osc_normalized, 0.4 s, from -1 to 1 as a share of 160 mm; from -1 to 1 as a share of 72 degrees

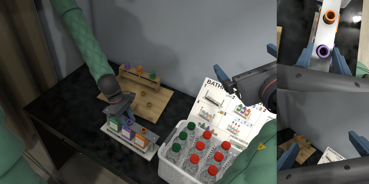R 582 -511 629, 71 67 -21, 68 -59 43, 110. L 553 -195 133, 7 -53 -84, -99 -13 0, 41. Base. Camera 129 -574 896, 55 44 -71, 66 -75 5

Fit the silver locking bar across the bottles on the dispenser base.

[0.001, 0.000, -0.001, 0.000, 0.000, 0.000, -1.00, -0.002, -0.001, 0.000, 0.000, 0.000, 0.000, -0.08, 0.000, 0.000, 0.000]
